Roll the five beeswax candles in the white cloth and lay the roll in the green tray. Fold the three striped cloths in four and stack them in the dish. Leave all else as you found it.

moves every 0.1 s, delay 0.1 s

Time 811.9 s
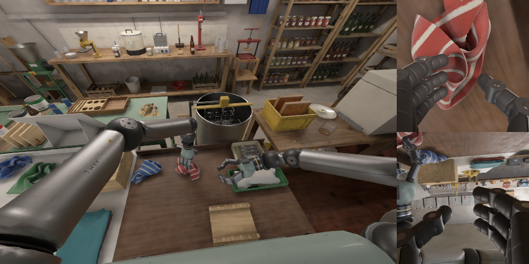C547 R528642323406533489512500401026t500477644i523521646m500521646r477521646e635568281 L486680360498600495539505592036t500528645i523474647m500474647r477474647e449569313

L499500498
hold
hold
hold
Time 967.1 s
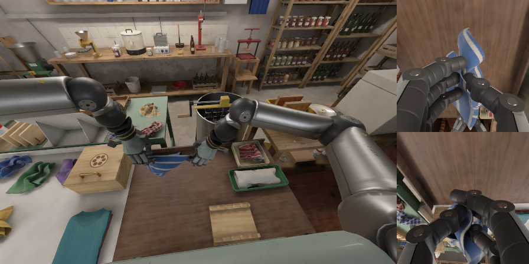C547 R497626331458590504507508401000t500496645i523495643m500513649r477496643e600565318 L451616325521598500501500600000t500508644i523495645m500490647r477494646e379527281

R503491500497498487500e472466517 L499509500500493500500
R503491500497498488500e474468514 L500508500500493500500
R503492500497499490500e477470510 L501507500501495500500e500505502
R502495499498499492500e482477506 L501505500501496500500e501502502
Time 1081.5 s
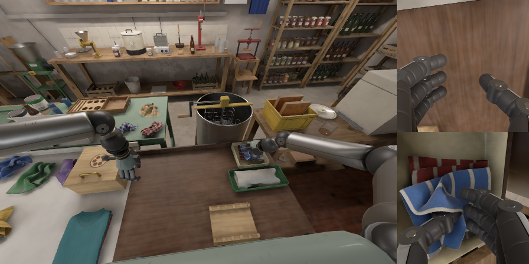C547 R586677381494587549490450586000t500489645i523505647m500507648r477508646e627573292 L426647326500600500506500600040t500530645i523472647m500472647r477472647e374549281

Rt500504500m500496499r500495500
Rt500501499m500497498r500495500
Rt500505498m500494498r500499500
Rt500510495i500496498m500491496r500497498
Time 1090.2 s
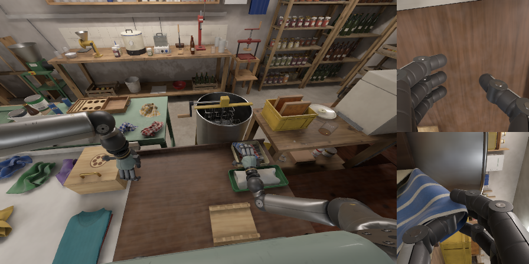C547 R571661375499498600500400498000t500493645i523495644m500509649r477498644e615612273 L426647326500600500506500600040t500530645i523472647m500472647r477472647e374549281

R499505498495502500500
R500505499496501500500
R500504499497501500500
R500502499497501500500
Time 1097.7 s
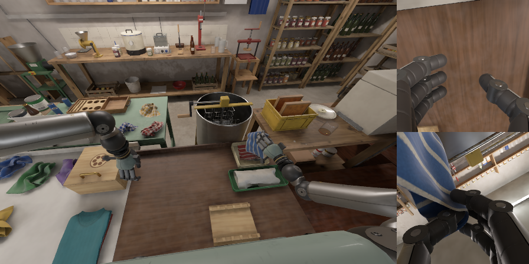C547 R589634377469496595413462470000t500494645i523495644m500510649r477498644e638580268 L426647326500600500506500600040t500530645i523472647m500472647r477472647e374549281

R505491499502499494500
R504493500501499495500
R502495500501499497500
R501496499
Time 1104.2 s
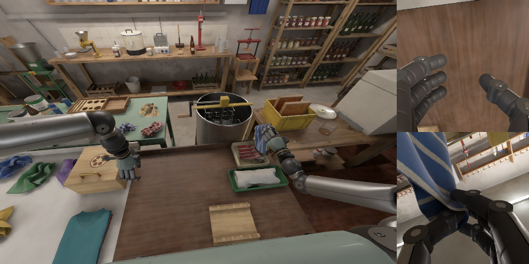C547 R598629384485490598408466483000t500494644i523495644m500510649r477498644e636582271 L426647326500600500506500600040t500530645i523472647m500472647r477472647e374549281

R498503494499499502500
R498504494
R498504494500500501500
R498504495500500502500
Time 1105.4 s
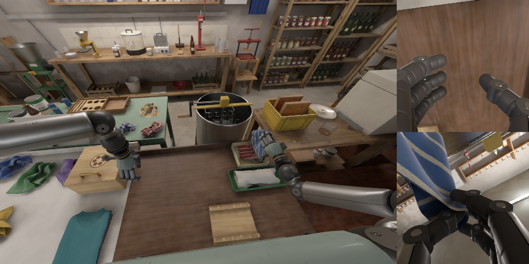C547 R594636380485492598412455483000t500494644i523495644m500510649r477498644e635585271 L426647326500600500506500600040t500530645i523472647m500472647r477472647e374549281

R496504497499500503500
R495503496499500503500
R496503496500500503500
R496503497500500503500
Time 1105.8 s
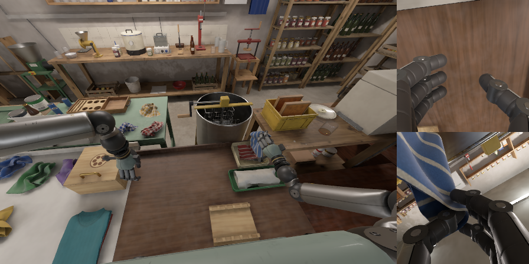C547 R593638379485492599415451483000t500494644i523495644m500510649r477498644e634587271 L426647326500600500506500600040t500530645i523472647m500472647r477472647e374549281

R497503497499500503500
R498502497
R498501498500499501500
hold
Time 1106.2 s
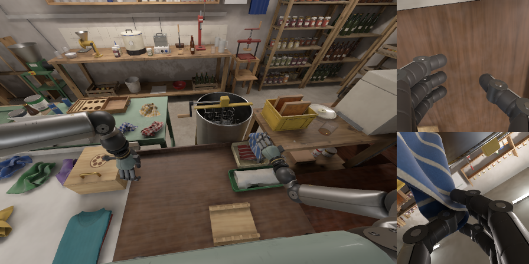C547 R592639378485493599416448483000t500494644i523495644m500510649r477498644e634588271 L426647326500600500506500600040t500530645i523472647m500472647r477472647e374549281

hold
hold
hold
hold
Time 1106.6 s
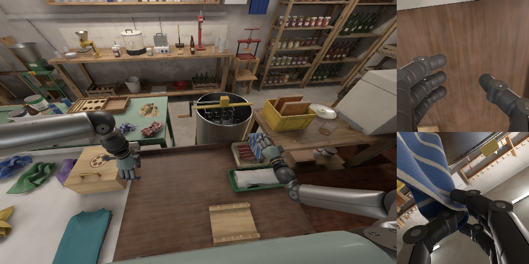C547 R592639378484493598417448483000t500494644i523495644m500510649r477498644e634588271 L426647326500600500506500600040t500530645i523472647m500472647r477472647e374549281

hold
hold
hold
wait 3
R499497499
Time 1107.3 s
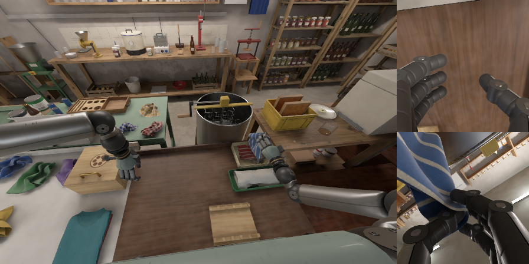C547 R592639378484493598417448483000t500494644i523495644m500510649r477498644e634588271 L426647326500600500506500600040t500530645i523472647m500472647r477472647e374549281

R500496499500501499500
R500494500501501498500
R500492501501500497500
R501491501501500497500
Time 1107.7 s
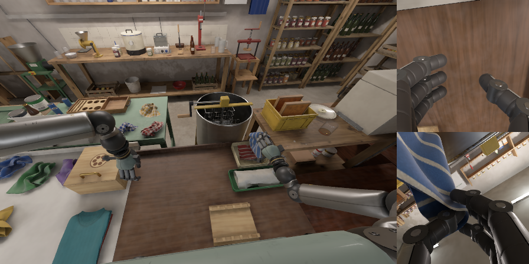C547 R592637378485492599415450483000t500494644i523495644m500510649r477498644e634587271 L426647326500600500506500600040t500530645i523472647m500472647r477472647e374549281

R502491501501500497500
R501491501501500496500
R501490501501501496500
R501490501501501496500
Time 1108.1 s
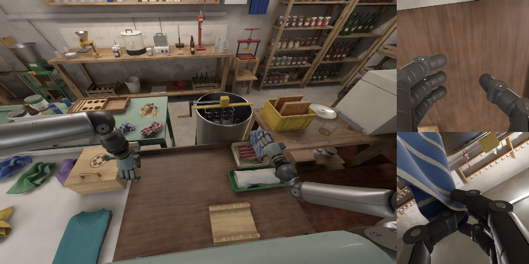C547 R593634379485492599412455483000t500494644i523495644m500510649r477498644e635585270 L426647326500600500506500600040t500530645i523472647m500472647r477472647e374549281

R501490502501500496500
R501490502501500496500
R501490502501500497500
R502491502501500497500
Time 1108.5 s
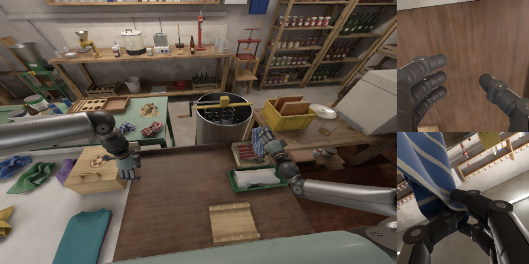C547 R593630381485491598410460483000t500494644i523495644m500510649r477498644e636582270 L426647326500600500506500600040t500530645i523472647m500472647r477472647e374549281

R503491503501501497500
R503492504501501497500
R504493504501500497500
R504493505501500497500
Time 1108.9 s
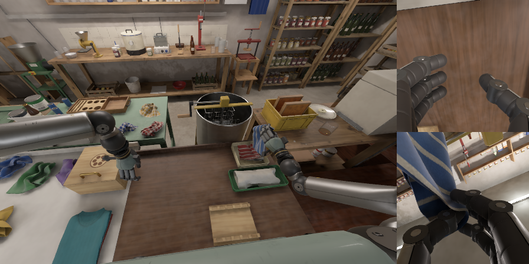C547 R595627383485491598408464483000t500494644i523495644m500510649r477498644e637581270 L426647326500600500506500600040t500530645i523472647m500472647r477472647e374549281

R504494505501500498500
R505494505501500498500
R505494505501500498500
R505496505
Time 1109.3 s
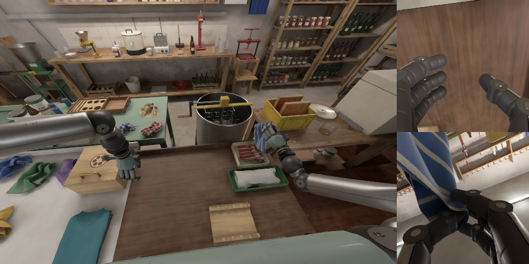C547 R597624386485490598407468482000t500494644i523495644m500510649r477498644e637580270 L426647326500600500506500600040t500530645i523472647m500472647r477472647e374549281

R506497505501500499500
R506498504e499498505
R504499503
R504499502
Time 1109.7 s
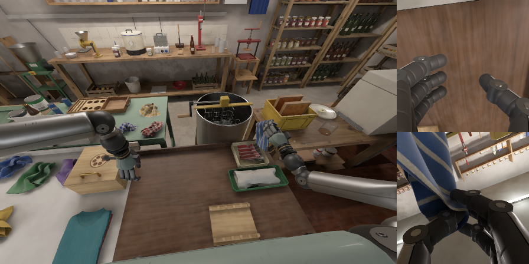C547 R600624388485489598407468482000t500494644i523495644m500510649r477498644e637579272 L426646326500600500506500600040t500530645i523472647m500472647r477472647e374549281

R502499500
R501499499
hold
hold
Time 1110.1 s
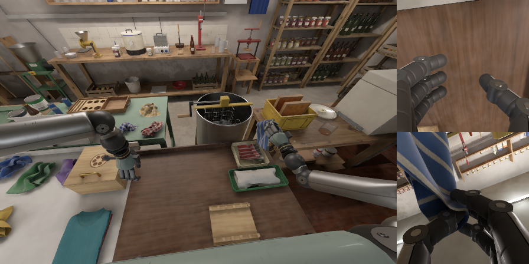C547 R601624388485489598407469482000t500494644i523495644m500510649r477498644e637579272 L426646326500600500506500600040t500530645i523472647m500472647r477472647e374549281

hold
hold
hold
hold
hold
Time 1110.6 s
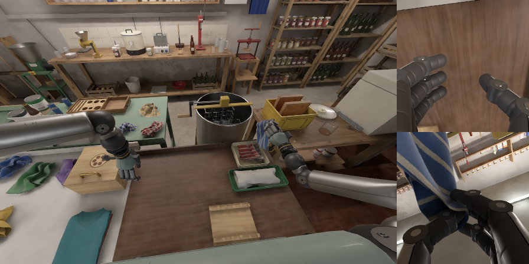C547 R601624388485489598407468482000t500494644i523495644m500510649r477498644e637579272 L426646326500600500506500600040t500530645i523472647m500472647r477472647e374549281

hold
R499500499
R499501499
R499502499
R499503499
R499504499499500501500
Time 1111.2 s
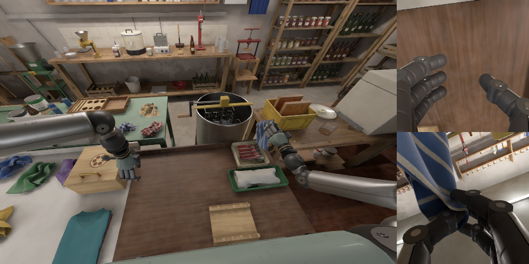C547 R601625388485489598407468482000t500494644i523495644m500510649r477498644e636580272 L426646326500600500506500600040t500530645i523472647m500472647r477472647e374549281

R500505498
R499505498500500502500
R498505498
R497505499500500502500
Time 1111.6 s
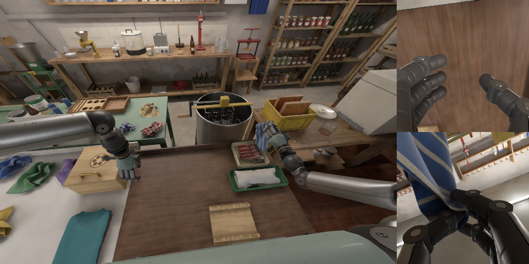C547 R600628388485490598408466482000t500494644i523495644m500510649r477498644e636582273 L426646326500600500506500600040t500530645i523472647m500472647r477472647e374549281

R496504498500499502500
R496504497500499502500
R496504497499500502500
R496504498499500503500
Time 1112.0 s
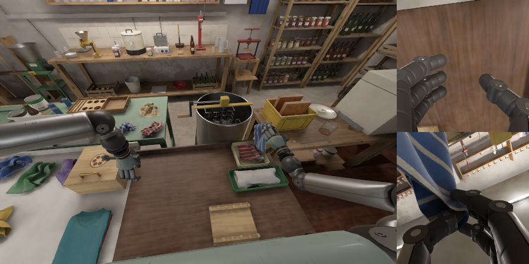C547 R599630388485490598409463482000t500494644i523495644m500510649r477498644e635583273 L426646326500600500506500600040t500530645i523472647m500472647r477472647e374549281

R495504498500500503500
R495504497500500503500
R495504497499500503500
R496504497499500503500
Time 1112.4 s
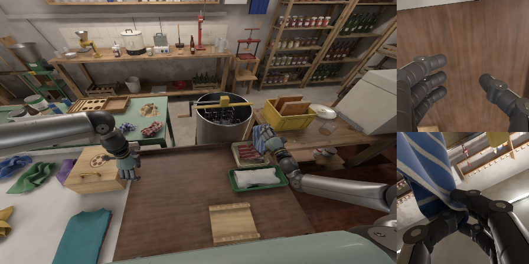C547 R597633387485490598411459482000t500494644i523495644m500510649r477498644e634585273 L426646326500600500506500600040t500530645i523472647m500472647r477472647e374549281

R495503497499499503500
R495503497499499503500
R495504497499500504500
R495504497499500504500
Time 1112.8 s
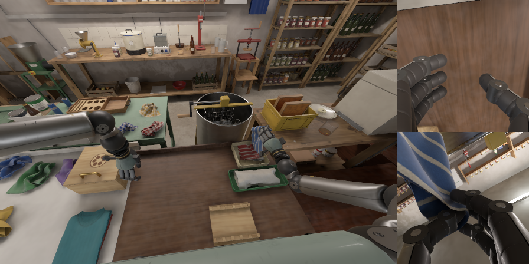C547 R596635386485491598413454482000t500494644i523495644m500510649r477498644e633587273 L426646326500600500506500600040t500530645i523472647m500472647r477472647e374549281

R495503497499500503500
R495502497500500503500
R495502498500499503500
R497501498
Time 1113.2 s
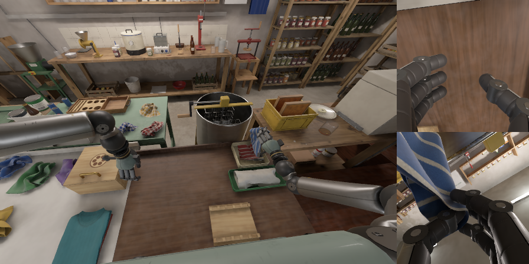C547 R594637386485491598416449483000t500494644i523495644m500510649r477498644e632588274 L426646326500600500506500600040t500530645i523472647m500472647r477472647e374549281

R498500498500500501500
hold
hold
hold
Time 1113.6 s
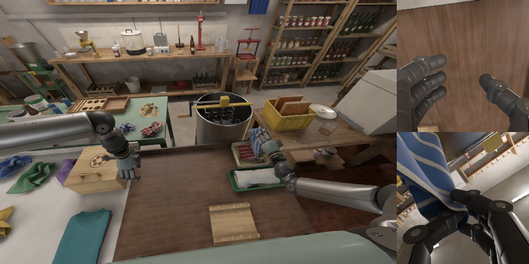C547 R593637385485491598416448482000t500494644i523495644m500510649r477498644e632588274 L426646326500600500506500600040t500530645i523472647m500472647r477472647e374549281

hold
hold
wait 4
R499500499499500501500
R498501498499500502500
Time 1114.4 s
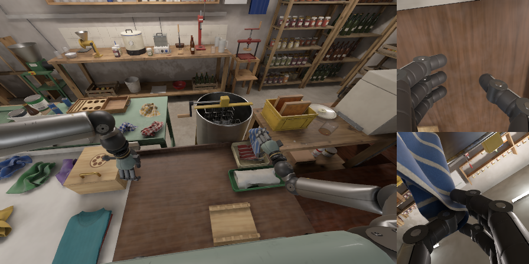C547 R593637385485491598417448483000t500494644i523495644m500510649r477498644e632588274 L426646326500600500506500600040t500530645i523472647m500472647r477472647e374549281

R497501498500500502500
R496503497500500503500
R495504497500500503500
R495504497499501504500
